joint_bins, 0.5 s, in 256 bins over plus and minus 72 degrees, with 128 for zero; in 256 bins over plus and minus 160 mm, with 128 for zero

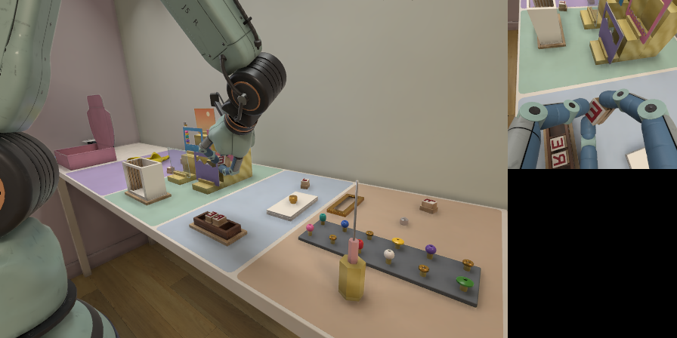R joints 26 4 132 65 64 -30, 348 37 148, 26 72 -65, 78 -55 -29, 18, tips 0 -12 143, 19 6 146, -18 4 145. Torso joints 156. Base. Camera -43 -415 301, 71 64 -29, 65 -76 -6

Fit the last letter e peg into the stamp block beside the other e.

133 145 127 110 136 197 5 128 128 128 128 128 128 128 128 128 128 128 128 128
